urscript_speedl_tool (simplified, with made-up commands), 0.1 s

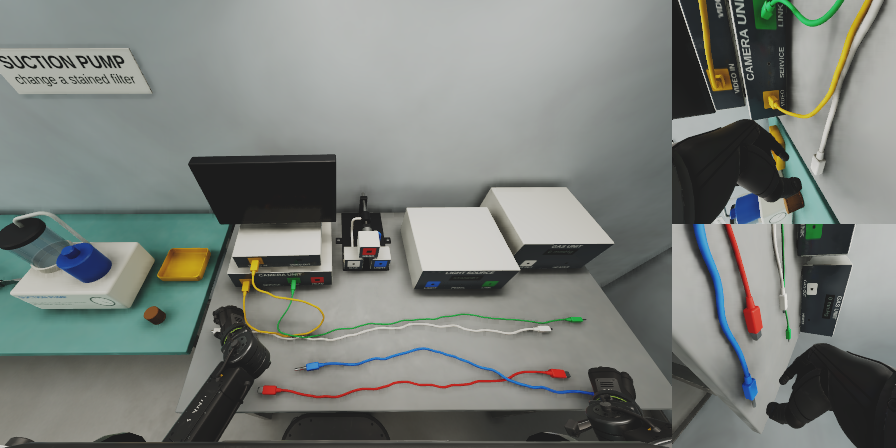R 619 685 86, 75 64 -13, 17 1 99, 15, tips 12 20 104, 13 59 105, 5 36 62, -8 34 56, -18 33 50. L -302 684 231, -77 64 1, -2 0 -100, 14, tips 13 -21 105, 13 -58 105, 6 -37 63, -8 -34 55, -18 -33 50. Base. Head 0 50. Camera 1589, 0 76 65, 100 0 0

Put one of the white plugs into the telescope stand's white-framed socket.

right: speedl(in_tool([0.000, 0.000, 0.000, 0.00, 0.00, 0.00]), a=5)
right: rq_move(207)
right: set_thumb([0.000, 0.000, 0.000])
right: set_index([0.000, 0.000, 0.000])
right: set_middle([0.000, 0.000, 0.000])
right: set_ring([0.000, 0.000, 0.000])
right: set_little([0.000, 0.000, 0.000])
left: speedl(in_tool([0.043, -0.005, 0.074, 0.00, 0.00, 0.00]), a=5)
left: rq_move(211)
left: set_thumb([0.000, 0.000, 0.000])
left: set_index([0.000, 0.000, 0.000])
left: set_middle([0.000, 0.000, 0.000])
left: set_ring([0.000, 0.000, 0.000])
left: set_little([0.000, 0.000, 0.000])
set_base([0.000, 0.000, 0.00])
set_head([0.00, 0.00])
